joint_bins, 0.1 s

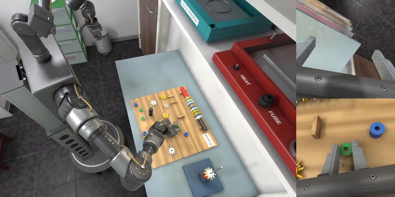R joints 46 75 -82 111 -5 -41 -85, 541 -477 25, 76 -8 -64, -10 -99 0, 23. L joints 150 28 -119 137 -53 37 -162, 350 190 334, 0 0 -100, 0 100 0, 110. Torso joints 768. Base. Camera 144 -731 1017, 30 46 -83, 84 -54 1

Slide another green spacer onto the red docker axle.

128 128 128 128 127 128 128 1 128 128 128 128 128 128 128 255 128 128 128 128
